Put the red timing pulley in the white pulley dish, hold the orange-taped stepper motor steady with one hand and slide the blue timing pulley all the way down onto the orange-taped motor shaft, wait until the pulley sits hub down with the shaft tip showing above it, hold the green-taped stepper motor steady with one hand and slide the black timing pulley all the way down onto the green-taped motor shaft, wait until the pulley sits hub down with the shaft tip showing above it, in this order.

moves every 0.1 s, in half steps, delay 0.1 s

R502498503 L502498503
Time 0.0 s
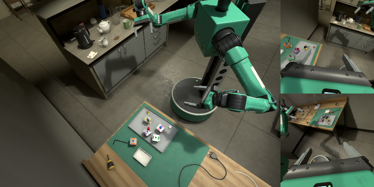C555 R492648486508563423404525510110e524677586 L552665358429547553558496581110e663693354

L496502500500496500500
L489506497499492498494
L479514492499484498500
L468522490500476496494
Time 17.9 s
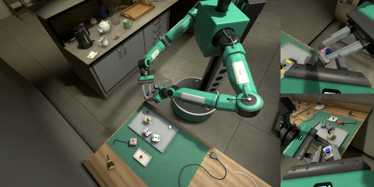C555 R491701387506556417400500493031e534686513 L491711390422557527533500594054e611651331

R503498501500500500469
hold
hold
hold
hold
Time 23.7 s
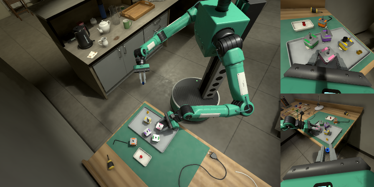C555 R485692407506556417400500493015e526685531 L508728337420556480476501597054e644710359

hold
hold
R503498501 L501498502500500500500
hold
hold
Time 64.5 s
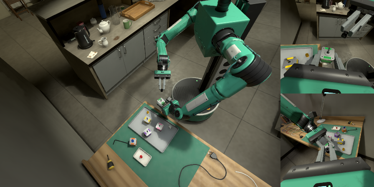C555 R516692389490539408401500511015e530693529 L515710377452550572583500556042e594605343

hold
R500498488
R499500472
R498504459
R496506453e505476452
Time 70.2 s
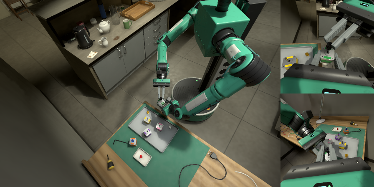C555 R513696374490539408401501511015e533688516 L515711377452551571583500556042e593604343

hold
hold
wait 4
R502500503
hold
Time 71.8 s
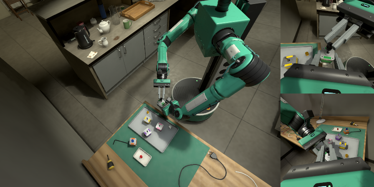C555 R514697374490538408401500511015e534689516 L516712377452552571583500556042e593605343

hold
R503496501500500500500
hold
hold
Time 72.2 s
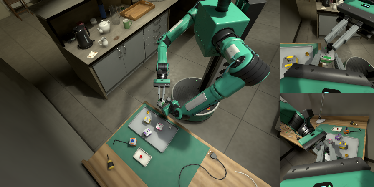C555 R514697374490539408401500511015e534689516 L515711377452552571583499556042e593604344

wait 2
R501496502501500497500
L504496502
R502498503
R502500503499500498500
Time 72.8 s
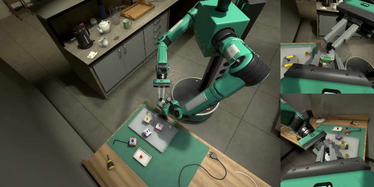C555 R514697374491539408401502511015e534688515 L515712377452552571583499556042e593604343

R502502503
hold
R502504503
R502506503 L501494502501500502500
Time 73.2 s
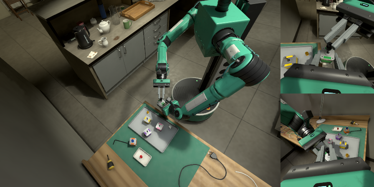C555 R514697374491538408401502511015e534689516 L516712377452552571583499556042e593604343

R502510503
R503514501
R504516502
R502518503
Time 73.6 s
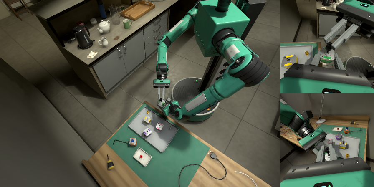C555 R514698374491537408401502511015e534689516 L516712377452552571583499556042e593605343

R502496503500500500500 L503496501500500500500
R502496503503500501500 L503494501
hold
hold
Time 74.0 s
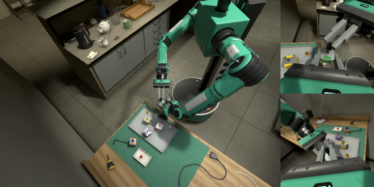C555 R514697374491538408401502511015e534690516 L515712377452552571583499556042e592605343

hold
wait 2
R503496505496500500500
R503496505490500499500
R503496505486500500500
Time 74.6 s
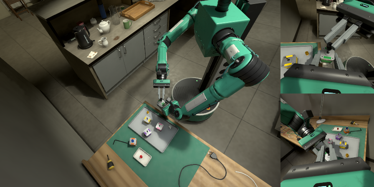C555 R514698374491537408401502511015e534690516 L516712377453553571583499556042e592605343

R503498505486500500500
R502498503488502500500
R502498503493502500500
R504496502494500499500
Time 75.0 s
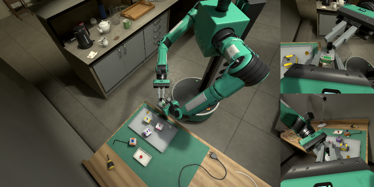C555 R514698375490528404401504511015e536695518 L516713377453553571583499556042e592605343

hold
R502498503498500501500
hold
hold
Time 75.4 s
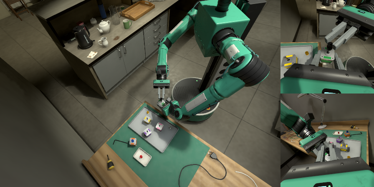C555 R514698375490525404401504511015e536695518 L516712377453552571583499556042e592605343

hold
R503496501503500501500
R503496501504500502500
hold
R504500502
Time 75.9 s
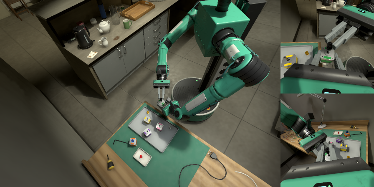C555 R514698374490527404401503511015e536695518 L516712377453553571583499556042e592605343

hold
hold
R502500503
R502502503
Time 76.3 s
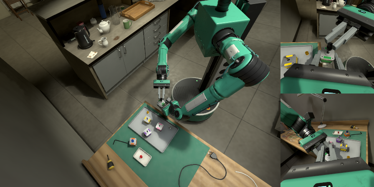C555 R514698374490527404401503511015e536695518 L516712377453553571583499556042e592605343

R501504502
R501504502
R504504502
R504508502
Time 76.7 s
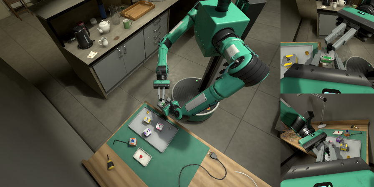C555 R514699374490527404401503511015e536695518 L516713377453553570583499556042e592605343

R502496503 L504496502
R502494503
hold
L503498501
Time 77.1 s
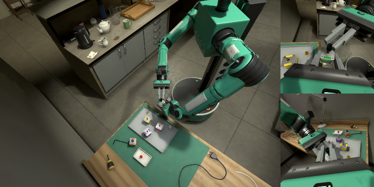C555 R514699374490527404401503511015e537695518 L516713377452552571583499556042e592605343

hold
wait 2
R502496503502500499500
hold
R501498502
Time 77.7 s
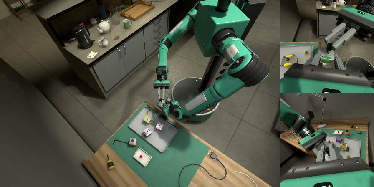C555 R514699374490527404401503511015e537695518 L516713377453553571583499556042e592605343

R504500502500500500500
R504502502 L504494502500500500500
R502504503
R502504503
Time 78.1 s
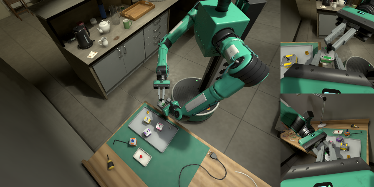C555 R514699374490528404401504511015e537695518 L516713377453553571583499556042e592605343

R502504503 L501496502
R504506502
R504506502
R504506502
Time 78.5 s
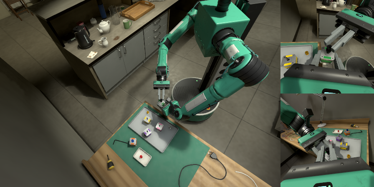C555 R514701374490528404401504511015e537696518 L516713377453553571583499556042e592605343

R504506502
R504508502
R504506502
hold
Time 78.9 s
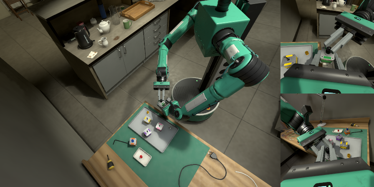C555 R514703374490528404401504511015e537696518 L516713377453553571583499556042e592605343

hold
R504498502
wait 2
R502500503
R502502503
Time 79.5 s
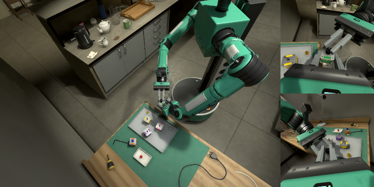C555 R514703374490528404401504511015e538697518 L516713377453553571583499556042e592605343

hold
R504504502
hold
R502496503500500500500 L501496502
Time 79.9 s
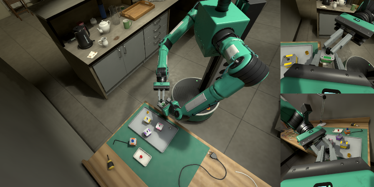C555 R514704374490527404401504511015e538697518 L516713377453553570583499556042e592605343

R502496503
L503496501
hold
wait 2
R502496503500500500515
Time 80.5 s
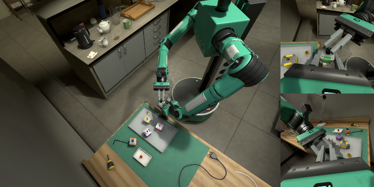C555 R514704374490527404401504511015e538697518 L516713377453553571583499556042e592605343

R502496503500500500508
hold
R504488502
R504478502
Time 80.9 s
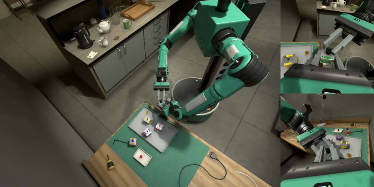C555 R514704374490527404401504511023e538697518 L516713377453553571583499556042e592605343

R502466503
R502458503
R504464521 L498494485500494500500
R506476543 L493492462498484501500
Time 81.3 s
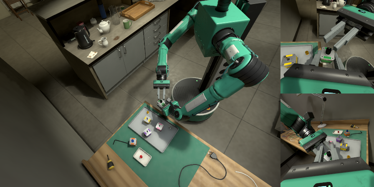C555 R514697374490527404401504511023e536695518 L516713377453553571583499556042e592605343

R508484566 L487492442499476503500
R510482579500500500500e486516568 L482492426501472502500
R508484577e486512568 L480492416501468502500
R508486568e490510559 L480490411501466502500
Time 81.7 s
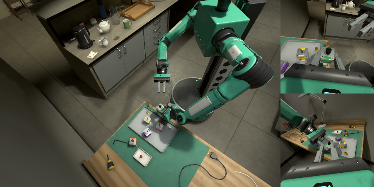C555 R515693387490528404401504511023e534699529 L512712365442552562573500569042e596606341

R507488552e493506545 L480490408499464503500
R506490536 L480490408499464503500
R506494520 L481490410501464502500
L482490407501464502500
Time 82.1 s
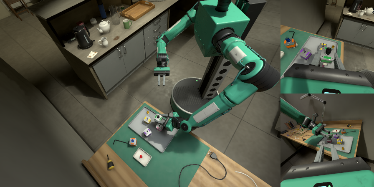C555 R516691398490528404401504511023e533701540 L507711345427552545552500585042e602609339

L482492412499466503500
R501498502 L484498418499466503500
L488516439499474503500
L494536464501486502500
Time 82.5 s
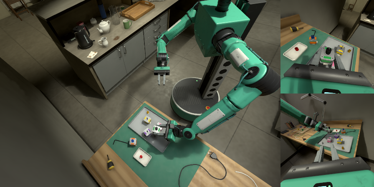C555 R516691399490528404401504511023e533701541 L502711325417551524529500596042e605613337

L499550484500494500500
L502554496
L506546501
L506532501
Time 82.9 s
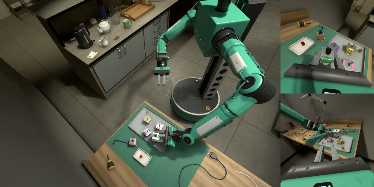C555 R516691399490528404401504511023e533701541 L501722319416550519522500597042e605624334

L504522502
L502516503
L504508502
L504500502
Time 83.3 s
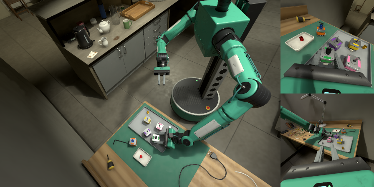C555 R516691399490528404401504511023e533701541 L501729319416550519522500597042e604630333

hold
hold
hold
L504496502500500500500
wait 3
L502494503500500500514
L501496502
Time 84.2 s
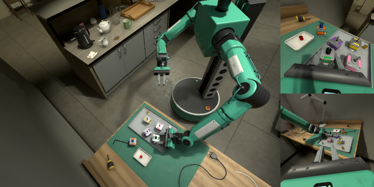C555 R516691399490528404401504511023e533701541 L501729319416550519522500597042e604630333

L501496502
hold
hold
L504490502498500501500
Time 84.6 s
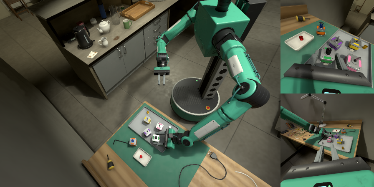C555 R516691399490528404401504511023e533701541 L501729319416550519522500597056e604630333

L504480502
L502464503
L500450504
L500444504
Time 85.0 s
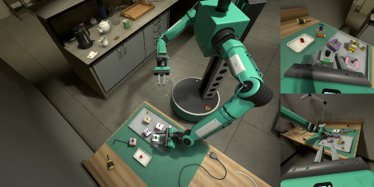C555 R516691399490528404401504511023e533701541 L501724319415550519522500598056e605628333

L500444504
L517454501
L540466496
L565470490
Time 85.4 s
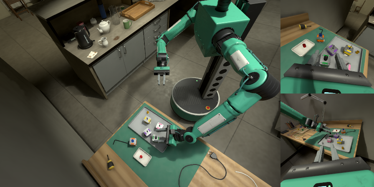C555 R516691399491528404401504511023e533701541 L503714319416550519522500598056e607618335

L581466487500502500500
L583466486
L577468487
L560474491
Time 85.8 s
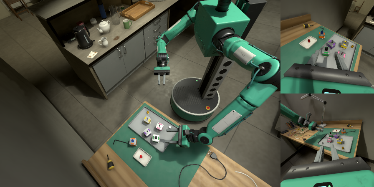C555 R516691399490528404401504511023e533701541 L520707315416550519522501598056e613607338

L542482492
L524490497
L510494501
hold
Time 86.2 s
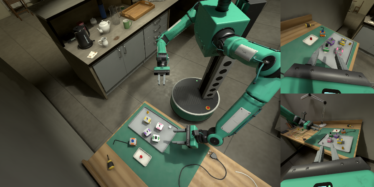C555 R516691399490528404401504511023e533701541 L528704313416550519522500597056e615601340

hold
hold
hold
hold
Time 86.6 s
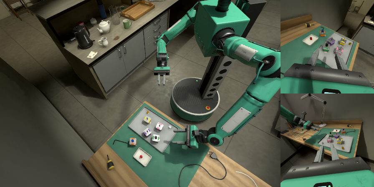C555 R516691399490528404401504511023e533701540 L528704314416550519522500597056e615601340

hold
hold
hold
hold
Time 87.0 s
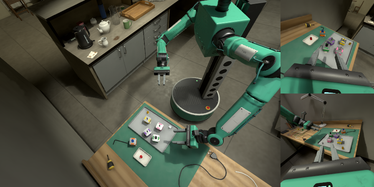C555 R516691399490528404401504511023e533701541 L528704314416550519522500597056e615601340

hold
hold
hold
hold
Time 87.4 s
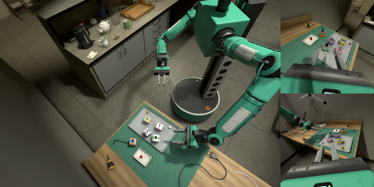C555 R516691399490528404401504511023e533701541 L528704314416550519522500597056e615601340

hold
hold
hold
hold
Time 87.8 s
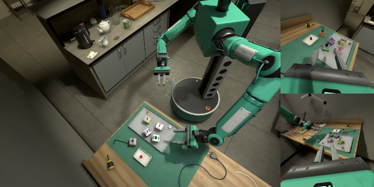C555 R516691399490528404401504511023e533701541 L528704314416550519522500597056e615601340

done
